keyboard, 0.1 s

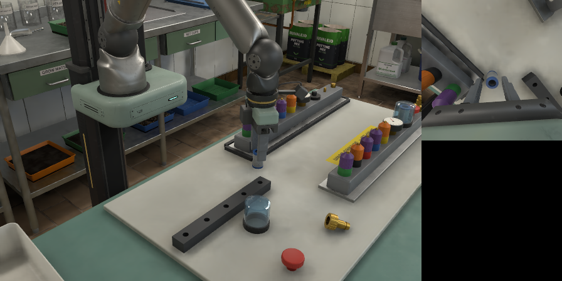R 111 487 842, 0 100 0, 17 0 -99, 42. Camera 542, 0 48 88, 100 0 0

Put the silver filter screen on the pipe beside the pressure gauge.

> f4
